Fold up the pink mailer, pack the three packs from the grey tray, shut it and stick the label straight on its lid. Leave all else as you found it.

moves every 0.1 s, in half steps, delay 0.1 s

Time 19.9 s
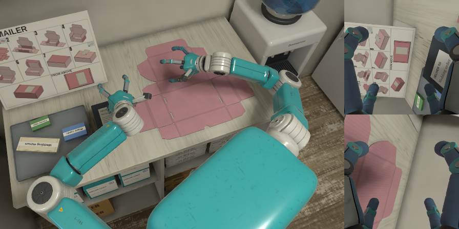C557 R507722449423550540508446584104t500441623i559500623m500559623r441500623e614726428 L458713406470550581583555497104t500559623i558500624m500442624r442500624e425701312

Rt500505500i496500500m500496500r504500500 Lt500495500i489500500m500511500r511500500
Rt500498500i497500500m500497500r503500500 Lt500495500i489500500m500511500r511500500
Rt500503501i485500500m500484500r515500500 Lt500494500i489500500m500511500r511500500
Rt500501500i498500500m500498500r502500500 Lt500492500i496500500m500504500r504500500
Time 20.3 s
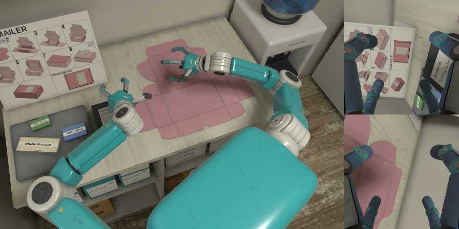C557 R507722449423550540508446584095t500444624i552500623m500552623r448500623e614726428 L458713406470550581583555497084t500552624i545500624m500455624r455500624e425701312

Rt500506500i492500500m500493500r508500500 Lt500491500i495500500m500505500r505500500
Rt500501500i505500500m500505500r495500500 Lt500491500
Lt500502499i496500499m500504499r504500499
Rt500499500 Lt500493499i485500497m500515497r515500497
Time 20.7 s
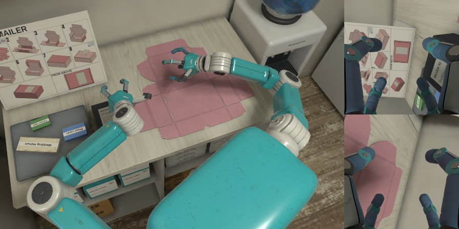C557 R507722449423550540508446584090t500447624i550500624m500550624r450500624e614726428 L458713406470550581583555497071t500543623i541500623m500459623r459500623e425701312

Lt500499500i499500500m500501500r501500500
Lt500489499i490500498m500510498r510500498
Lt500499500i506500501m500494501r494500501
hold
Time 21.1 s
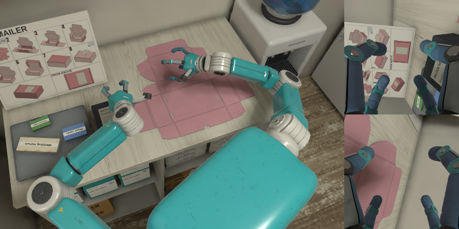C557 R507722449423550540508446584092t500447624i553500624m500552624r447500624e614726428 L458713406470550581583555497057t500537623i533500622m500467622r467500622e425701312

hold
hold
hold
hold
B499500494
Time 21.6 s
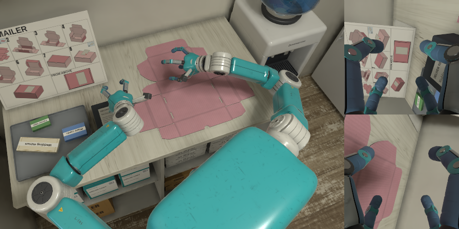C557 R507722449423550540508446584092t500447624i553500624m500552624r447500624e614726428 L458713406470550581583555497065t500540623i539500623m500461623r461500623e425701312

B495500482
L504496499 B491500465
R507494495 L507494497 B488499450
R506496498 B485498439
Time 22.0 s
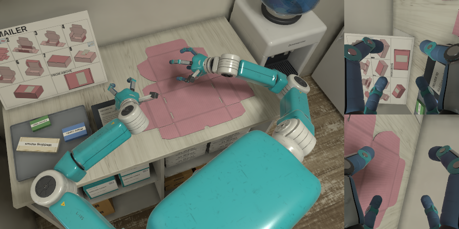C557 R521721448427550546515446583092t500447624i553500624m500552624r447500624e626726418 L469713410477550583583556490066t500540623i539500623m500461623r461500623e428701319

L501498502 B483497430
R502498499 B483495425
L503496497 B484493424
R501498502 B485491427
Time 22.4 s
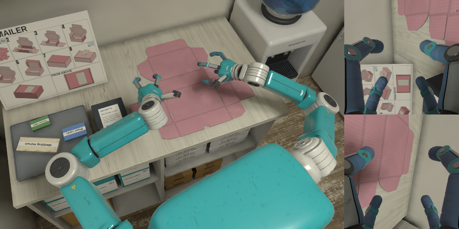C557 R549722444435550558528446579092t500447624i553500624m500552624r447500624e647726397 L491713415491550586580556476066t500540623i539500623m500461623r461500623e435701332

B488490435
B492488451
R498500501 B495486471
R496500501 L498500501
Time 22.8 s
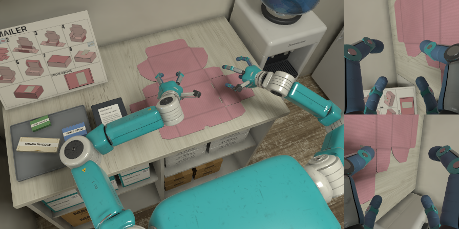C557 R567722441443550565538446575092t500447624i553500624m500552624r447500624e659725381 L506713418501550586576556467066t500540623i539500623m500461623r461500623e441701343

R495496498 L495498498
R499494496
hold
hold
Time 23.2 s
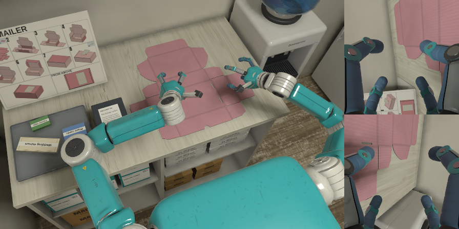C557 R567722440443550566538446575092t500447624i553500624m500552624r447500624e659726381 L507713418502550586576556466066t500540623i539500623m500461623r461500623e441701343

hold
hold
hold
hold
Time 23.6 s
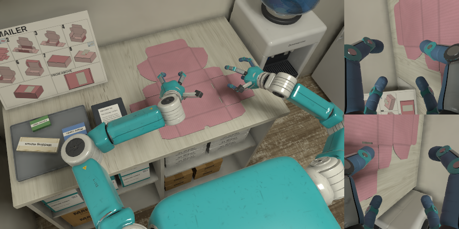C557 R568722440443550566538446575092t500447624i553500624m500552624r447500624e659726380 L507713418502550586576555466066t500540623i539500623m500461623r461500623e441701343

R491518538495500498500 L473524519495498498500 B500500500
R482540577487500494500 L446552539492494495500
R476548595485500493500 L435566548488494492500
R477546592487498494500 L435564548488494492500
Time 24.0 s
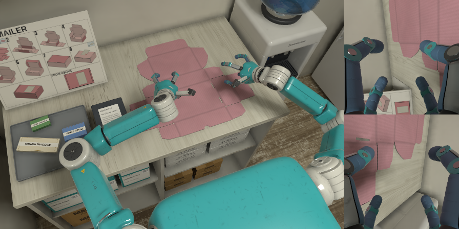C557 R564729454445557561537450579092t500447624i553500624m500552624r447500624e652726386 L498723425501555583579551465066t500540623i539500623m500461623r461500623e438706340

R480546589487498494500 L438560545489494493500e486518486
R480546584487500494500 L435560544489494493500e492514490
R487548556492500495500 L436562545489494493500e498516494
R495546521 L441562541489494493500e503518497
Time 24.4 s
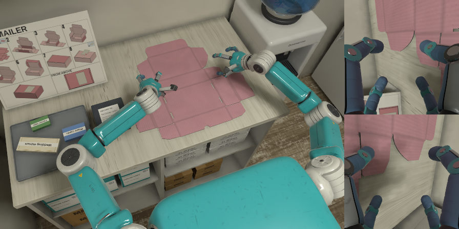C557 R560740471447564556534456583092t500447624i553500624m500552624r447500624e639725392 L483738435501562578583543465066t500540623i539500623m500461623r461500623e436710338

R500540500 L466556523e508522499
R500526494 L490546508e507524497
R498514494 L504538499
R496508495498500501500 L505528496
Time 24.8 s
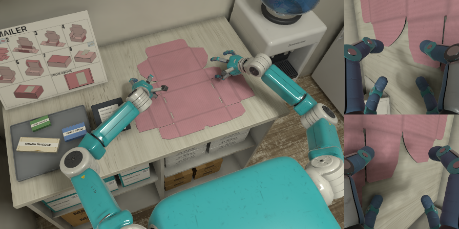C557 R560746471448564556534455583092t500447624i553500624m500552624r451500623e639728391 L479749438501564577584541465066t500540623i539500623m500461623r461500623e438715338

Rr495500500 L503512497
hold
Rr493500500 Lr497500501
Lr496500501
R498504494r492500500 L504502499
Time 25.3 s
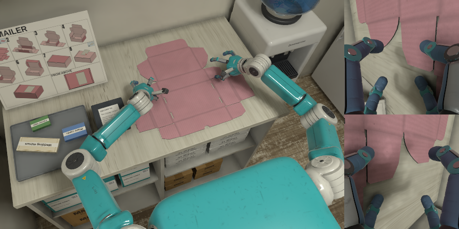C557 R560746471448564556534455583092t500447624i553500624m500552624r451500623e639728391 L479750438501564577584541465066t500540623i539500623m500461623r463500623e438716338

R492502484r491500500 L517500494499500498500r495500501
R490500467r490500499 L530500484
R504500454 L539500468r494500501
R523500448r491500499 L541502457
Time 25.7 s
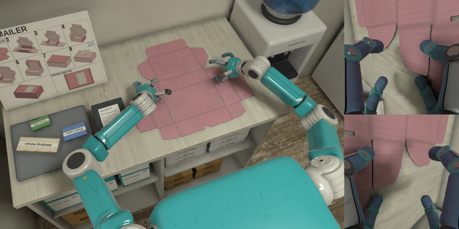C557 R559746465447564556533455583092t500447624i553500624m500552624r449500623e641729390 L484750435501564577584541465066t500540623i539500623m500461623r463500623e439717337

R534500449r491500499 L541500450r493500500e495510493
R537502450r491500499 L539502451r493500500e495508493
R537502450 L537502452r492500500
R537502450498502501500 L537502450
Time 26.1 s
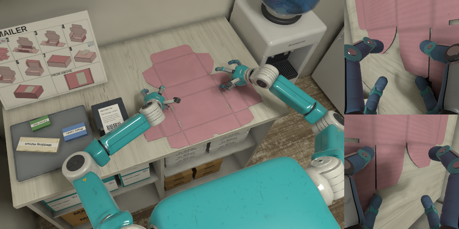C557 R566745455447564556534455583092t500447624i553500624m500552624r447500623e651730383 L492750425501564577584541465066t500540623i539500623m500461623r462500623e438719336

R537502450 L537502450r492500501
R537502450 L537502450r492500501
R537502450 L537502450e506512498
R537502450 L537502452r492500501e509510501
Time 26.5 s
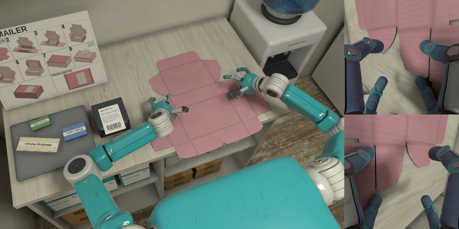C557 R574745445448564556534455583092t500447624i553500624m500552624r447500623e661730376 L500750415501564577584541465066t500540623i539500623m500461623r462500623e439722335

R537502450 L537502452r491500501e511514500
R534498455 L534500453e511514500
R525480476e530474484 L517482472e503498503
R513462501501498502500 L501462491500502500500
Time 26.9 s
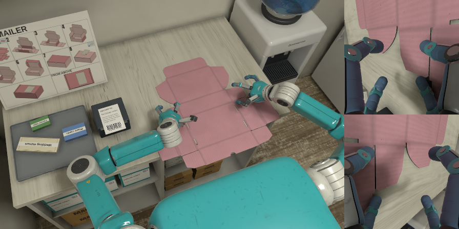C557 R581744437448564556534456583092t500447624i553500624m500552624r443500623e669727370 L506749407501564577584541465066t500540623i539500623m500461623r457500624e440723336

R511460528510488503500r499500500 L507456497505516507500r499500500
R514470544519476506500r505500501 L524462491507532514500r505500499
R518482553526468507500r507500501 L535472485508540521500r506500499
R519490557529462508500 L540478483510544522500e489468504
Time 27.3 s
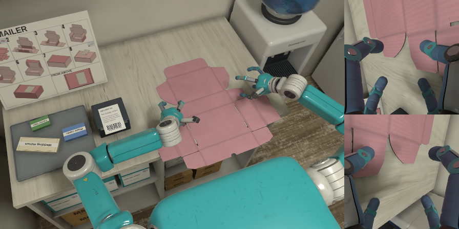C557 R583738446437555554523446581092t500447624i553500624m500552624r444500623e671722370 L510741405511562578571550451066t500540623i539500623m500461623r458500623e438717337

R517496558529462510500 L541484485510546522500e489466504
R513498557528466511500 L543482484510548522500e491466505
R506504551523466515500 L544482481511548524500r501500500e495464508
R497514542515466524500 L544480481512550526500
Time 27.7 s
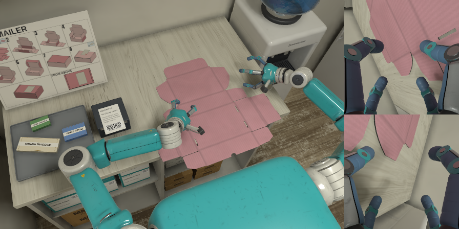C557 R585738458419539544508433574092t500447624i553500624m500552624r447500623e666727373 L520738402528559576541564435066t500540623i539500623m500461623r460500623e436709338

R489524534509466531500 L554484473511554524500
R487526533508466533500 L571500450513552517500
R487522528507470529500 L582514429514550510500e519506510
R490512514504484516500 L589520418515548507500e525512514
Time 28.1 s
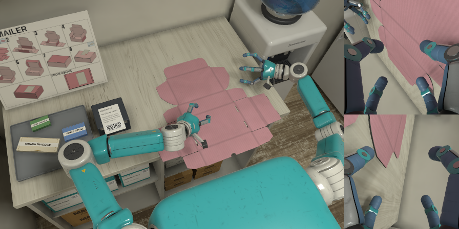C557 R582743465404516523506430572092t500447624i553500624m500552624r447500623e647737381 L535738392549557566505574433066t500540623i539500623m500461623r460500623e438706341

L591518417515548507500e532514518
L592518416514548508500e537516520
L580516427511542507500e539510519
R500498500500500500500 L544510458507524502500e523506511
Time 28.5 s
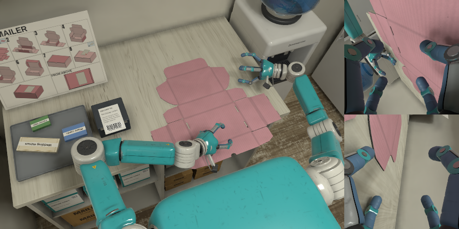C557 R582743465403514522506430571092t500447624i553500624m500552624r447500623e646737382 L554742374567554552480580444066t500540623i539500623m500461623r460500623e446708345

L512502487502508499500e505502502
hold
hold
hold
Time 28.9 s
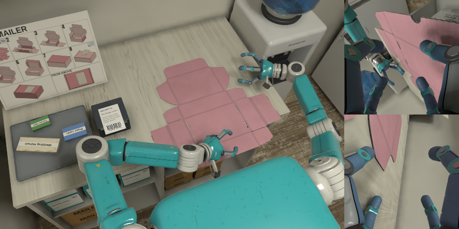C557 R582743466403514522506430571092t500447624i553500624m500552624r447500623e646737382 L556743373569553550478581445066t500540623i539500623m500461623r460500623e447709345

R501498497 L502510499
L502524499
L502530499500498500500
L502530499
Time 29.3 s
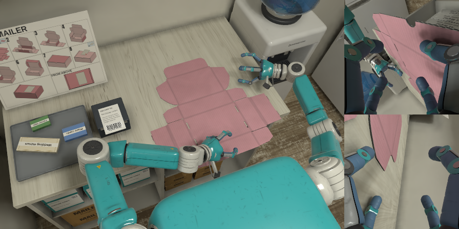C557 R582743466403514522506430571092t500447624i553500624m500552624r447500623e646737382 L556747373568553550478581445066t500540623i539500623m500461623r460500623e447713344

L502530499
R495498498500498500500 L502530499501498502500
R467498493501486502500 L502518499
R439498486500474506500
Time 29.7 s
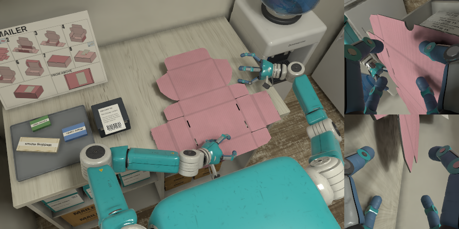C557 R579743465402513518503430571092t500447624i553500624m500552624r447500623e643737383 L556753373567553551478581445064t500538623i539500623m500461623r460500623e448718343

R425498483500468506500 Lt500502501
R425498481501466504500 L499494498
R426498479501466502500 L501474497t500503501
R430498479500468500500 L502454499499498498500e500464513
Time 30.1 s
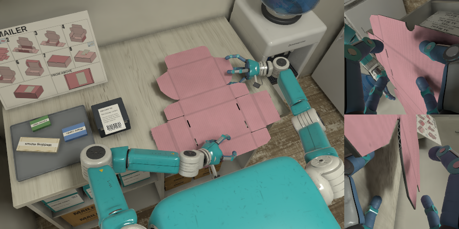C557 R562743460401510493488430570092t500447624i553500624m500552624r447500623e627732392 L556751373567553551478581445065t500539624i539500623m500461623r460500623e448717343

R458498486499480498500 L500452513497488493500t500502500e503482507
R487496494 L500464528497476486500t500500499e507518497
L501482542493462477500e521558488
L502494557491448469500t500499500e536582482
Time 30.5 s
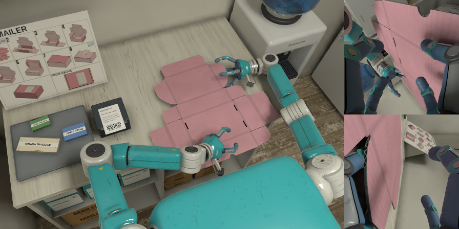C557 R557744458402510484481430569092t500447624i553500624m500552624r447500623e621728396 L556744379563548561497580440067t500541623i539500623m500461623r460500623e450719343

Rt500500499 L499500565490442467500t500499500
L500500564492442467500
Rt500501499 L500502564492442467500e570568480
L501502559491446469500e572550486
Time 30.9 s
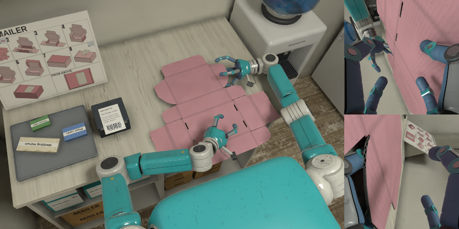C557 R557744458402511484481430569092t500447623i553500624m500552624r447500623e621728396 L556744394542540581542571443066t500540623i539500623m500461623r460500623e463736339

L501512536495466481500e547532489
L500524513499486492500
L500528500
R500492496t500500501 L501526497
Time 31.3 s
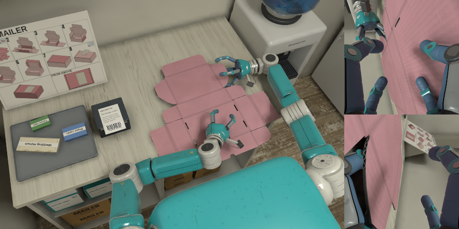C557 R557744459402511484481430569092t500447622i553500624m500552624r447500623e621728396 L555748400532539586557565450066t500540623i539500623m500461623r462500623e469742337

R501474491500496500500 L503520497
R501452485503490501500 L503516497498502501500r496500501
R503444473517486506500 Lr494500501
R505448468529484508500 Lr493500501
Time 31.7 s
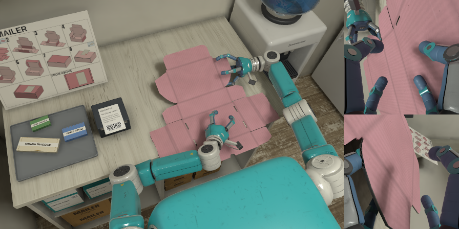C557 R558736455403510479478425563093t500446623i553500624m500552624r447500623e624728395 L555749399532539586555566450064t500538623i539500623m500461623r466500623e469742336

R504466477522488507500t500502501 L506514498t500503501r491500501
Lr490500501
R499494498500500500500t500503500
Lt500504501r489500501
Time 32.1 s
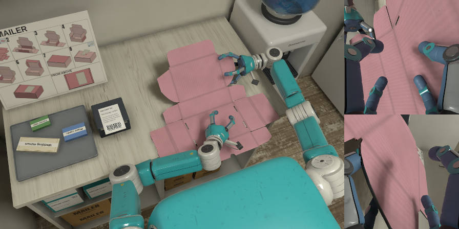C557 R558732452404510475477419554093t500446624i553500624m500552624r447500623e625728395 L555749399532539586555566449063t500538623i539500623m500461623r465500623e469742337

Rt500504500 Lt500505501r488500501
R500492496503500501500 Lr487500501
R504476482519492506500 Lr487500500
R508460465538486511500 Lt500506500r486500500
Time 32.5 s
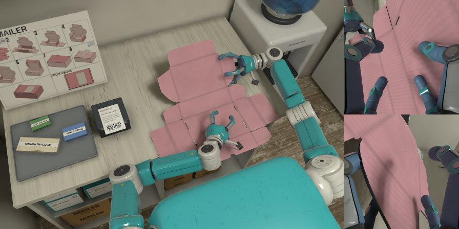C557 R558731451404510473478415548093t500446623i553500624m500552624r447500623e627729394 L555749399532539586555566450064t500538623i539500623m500461623r464500623e469742337

R514456452548482514500 Lr486500500
R518462446549482516500t500504500e534516483 Lt500506500r485500500
R519468444549484518500e537518480
R521472443550484520500 Lt500506501r485500500
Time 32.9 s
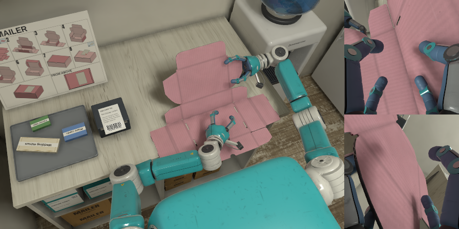C557 R562723439407511465485402510092t500447623i553500624m500552624r447500623e634733390 L556749399532539586555566449065t500539623i539500623m500461623r463500623e470742337

R524480440550488520500 Lt500507501r485500500
R525486437548492520500 Lr484500500
R527496436548494520500
R527502436550494520500
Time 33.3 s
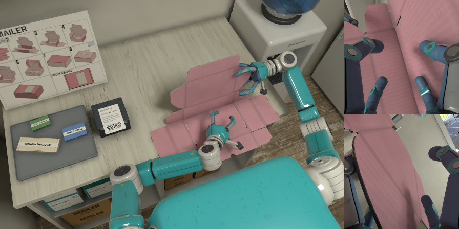C557 R567720426408510463501404471091t500448623i553500624m500552624r447500623e641740382 L556749399532539586556566449065t500539623i539500623m500461623r462500624e470742337

R527508436550494520500 Lr484500499
R526514439550492520500t500501500
R527522441550492520500
R522522451541494519500t500501500 Lr484500499
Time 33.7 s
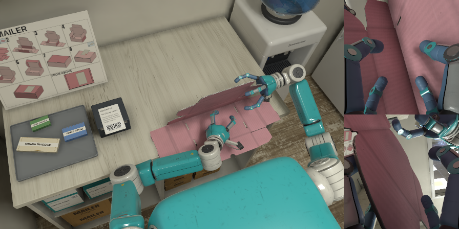C557 R573724413408511463516424437091t500448623i553500624m500552624r447500623e646749371 L556749399532539586556566449065t500539623i539500623m500461623r462500623e470742336

R501502497501500502500t500501500
R480480548458504484500t500501500 Lt500507500
R470474573437506475500 Lr484500499
R469480576434508473500t500499500
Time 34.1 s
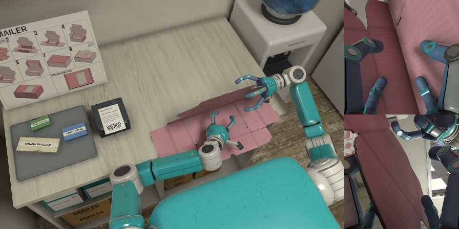C557 R570722419408510462510412453090t500449623i553500624m500552624r447500623e643745376 L556749399532539586556566449066t500540623i539500623m500461623r461500623e470742337

R467488578434508473500
R468498580434508473500 Lt500506501
R472512579435512475500t500499500e466452547 Lr484500499
R479522576438518476500
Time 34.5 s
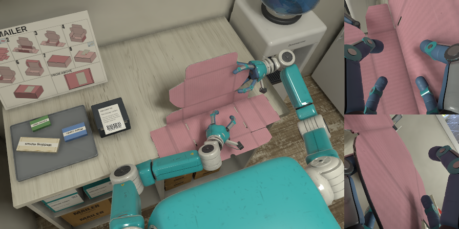C557 R563722436408510463490401500091t500448623i553500624m500552624r447500623e635734389 L556749399532539586556566450066t500540623i539500623m500461623r461500623e470742336

R496530574438524478500t500499500 Lr483500499
R510534573442530481500
R534536568448536486500
R558532564455538489500
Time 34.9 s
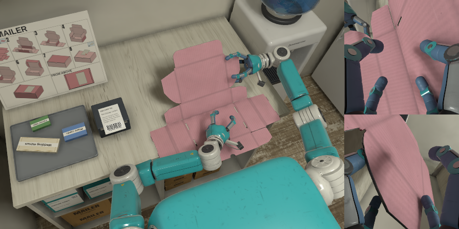C557 R565729452403510479482413545092t500447623i553500624m500552624r447500623e632730392 L556749399533539586556566449066t500540623i539500623m500461623r461500623e470742336

R580524553472538493500
R584510541489532498500
R556502524496518500500
hold
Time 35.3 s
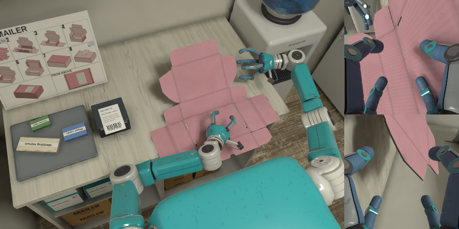C557 R581732462401510499491421560092t500447623i553500624m500552624r447500623e640730390 L556749399533539586555566449066t500540623i539500623m500461623r460500623e470742337

R501498502500502500500
hold
Lt500505501
hold
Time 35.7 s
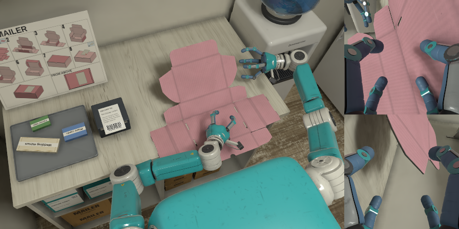C557 R581732462401510500492421560092t500447623i553500624m500552624r447500623e640730389 L556749399533539586556566449066t500540623i539500623m500461623r461500623e470742337

hold
hold
R498500501
Lt500505500
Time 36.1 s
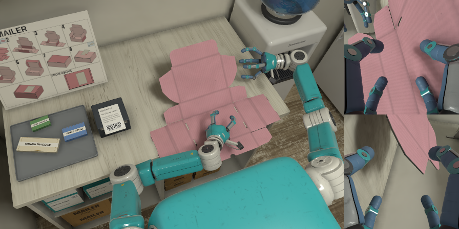C557 R581733462401510500492421560092t500447623i553500624m500552624r447500623e640730389 L556749399533539586555566449066t500540624i539500623m500461623r460500623e469742337

hold
hold
R507496467489500487500
R513494433475500473500e580508451
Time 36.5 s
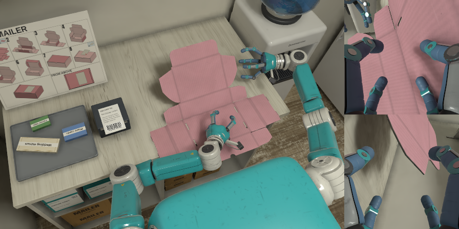C557 R581733460401514500489423563092t500447623i553500624m500552624r447500623e643731388 L556749399533539586556566449066t500540623i539500623m500461623r460500623e470742337

R516492413471502468500e594494448
R515494404468502465500e590478449
R514508412468500467500
R507538450480500480500 Lr484500500
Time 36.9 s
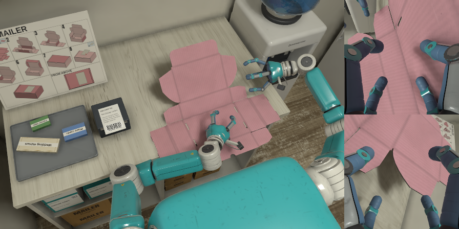C557 R585733440408538495473444579092t500447623i553500624m500552624r447500623e662727377 L556749399532539586555566450066t500540623i539500623m500461623r460500623e470742337

R493554486 Lt500504500
R466534489
R453502477
R467480468
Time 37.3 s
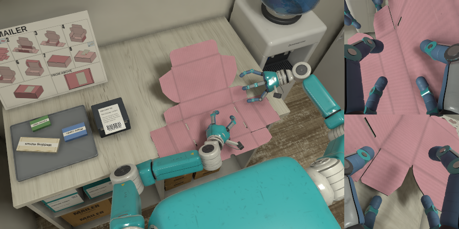C557 R579740436409541494471448580092t500447623i553500624m500552624r447500623e661731375 L556749399532539586555566450066t500540623i539500623m500461623r460500624e470742337

R490474463 Lt500504501r485500499
R502472461
R501474457
R497480452e528490477
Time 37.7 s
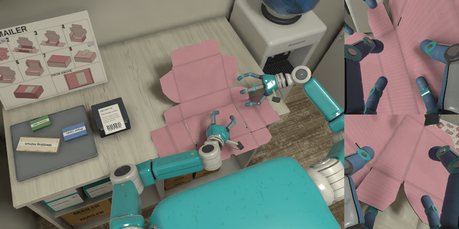C557 R578735427409541494471448580092t500447623i553500624m500552624r445500623e666730371 L556749399533539586555566449066t500540623i539500623m500461623r460500624e470742337

R489484453r502500500e525490480
R478490457r503500500 Lt500503500r486500499
R466494466
R456496480
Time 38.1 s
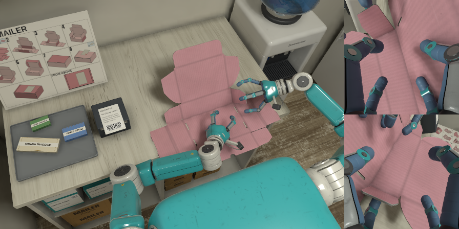C557 R573733418409541494471448580092t500447623i553500624m500552624r446500623e669728368 L556749399533539586555566449066t500540623i539500623m500461623r460500624e470742337

R451500495
R451508506r502500500
R454516509
R459520509
